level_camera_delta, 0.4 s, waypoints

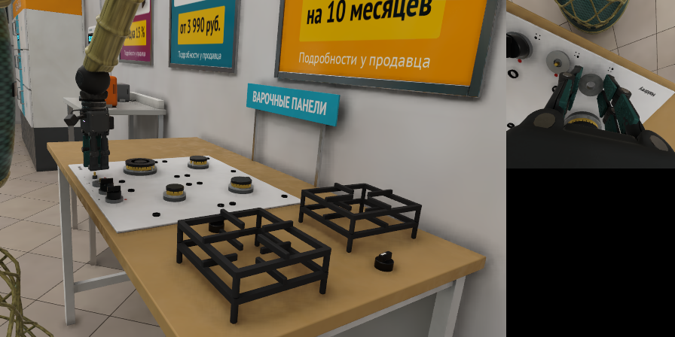R -428 288 1101, 1 100 0, -65 0 76, 38. Base. Camera 344, 2 24 97, 100 -7 0

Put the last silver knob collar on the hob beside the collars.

R495505503500500500491 B500500500
